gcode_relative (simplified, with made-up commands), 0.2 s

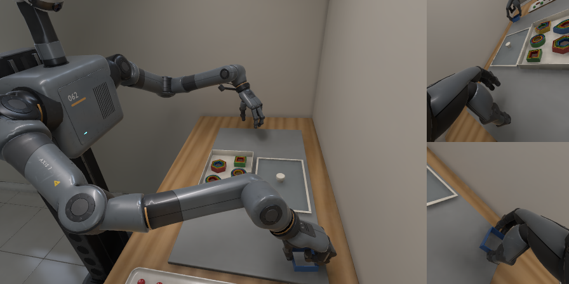R 761 -215 52, 0 0 -100, 98 18 0, 49, tips 17 13 124, 26 78 125, 6 78 125, -13 40 62. L 575 369 107, 0 1 -100, -77 64 0, 70, tips 16 -3 124, 27 -89 125, 6 -90 125, -13 -40 67. Base. Camera 671 -593 606, -23 82 -53, 97 22 -9

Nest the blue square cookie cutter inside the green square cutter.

T1 G91 G1 X-8.2 Y4.3 Z15.2 A0.0 B0.0 C0.0 S33.8
T1 M100 (ring) 0.0 0.0 -1.7
T2 G91 G1 X0.0 Y0.0 Z0.0 A0.0 B0.0 C0.0 S69.8
